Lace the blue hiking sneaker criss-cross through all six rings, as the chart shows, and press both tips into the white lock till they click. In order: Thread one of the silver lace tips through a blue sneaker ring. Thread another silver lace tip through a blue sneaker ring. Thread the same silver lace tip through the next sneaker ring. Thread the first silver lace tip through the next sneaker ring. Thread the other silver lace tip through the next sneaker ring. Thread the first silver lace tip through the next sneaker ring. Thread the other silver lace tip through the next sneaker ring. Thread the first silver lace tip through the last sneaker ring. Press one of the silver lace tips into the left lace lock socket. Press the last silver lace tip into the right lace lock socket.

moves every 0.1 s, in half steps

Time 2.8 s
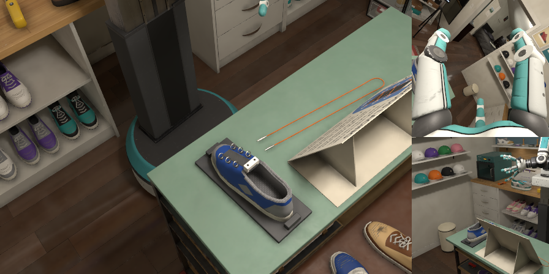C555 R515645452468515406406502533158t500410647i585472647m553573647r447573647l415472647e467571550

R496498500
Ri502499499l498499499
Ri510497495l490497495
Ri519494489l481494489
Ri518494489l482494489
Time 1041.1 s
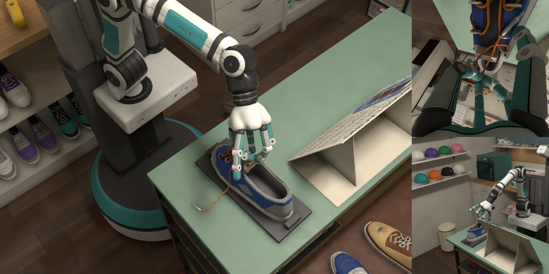C555 R516737398513577438596474489000t500494635i589471645m504504636r493505634l411471645e429677500

R496500502
R494500502498500498500
R494500502498498498500
hold
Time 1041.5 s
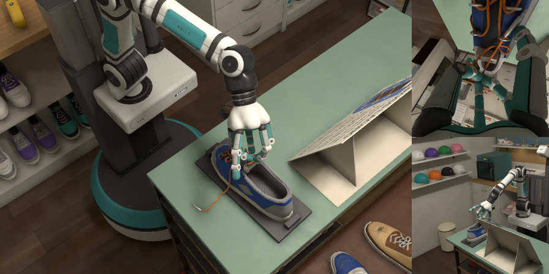C555 R516738398514576437596473490000t500494635i589471645m504504636r493505634l411471645e428677501

R496500502500496500500
R496500502500496500500
R496500502500496500500
R498500504500494500500
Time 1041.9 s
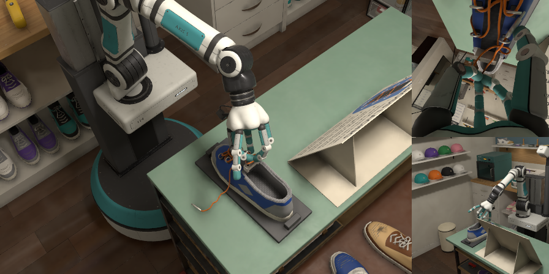C555 R516738399516576438596474493000t500494635i589471645m504504636r493505634l411471645e427677501

R496500504500494500500
R496500502500496500500
R496500500500496500500
hold
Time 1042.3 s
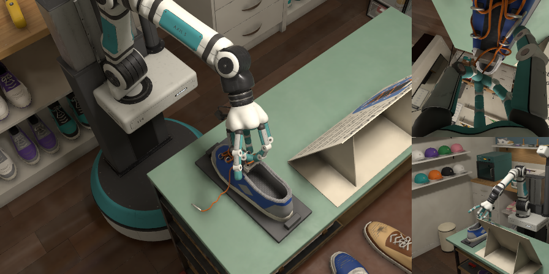C555 R516739399518576438596474496000t500494635i589471645m504504636r493505634l411471645e426677502

hold
R498498502
hold
hold
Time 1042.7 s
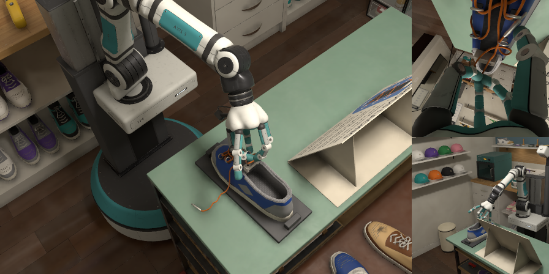C555 R516739400518576438596474496000t500494635i589471645m504504636r493505634l411471645e426677502

hold
hold
hold
hold
hold
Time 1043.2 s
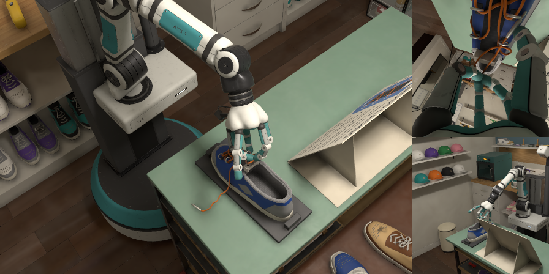C555 R516739400518576438596474496000t500494635i589471645m504504636r493505634l411471645e426677502

R496500502
hold
R496500502500500502500
R496500502
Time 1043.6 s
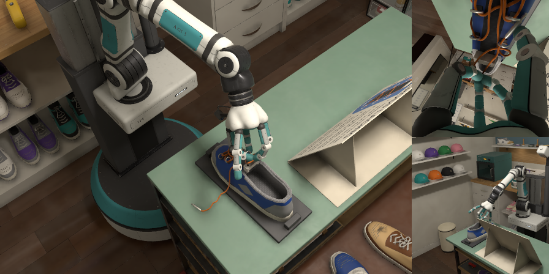C555 R516739400518577438597475496000t500494635i589471645m504504636r493505634l411471645e426677502

R496500502500500502500
R496500502
R496502502502500502500
R496502502
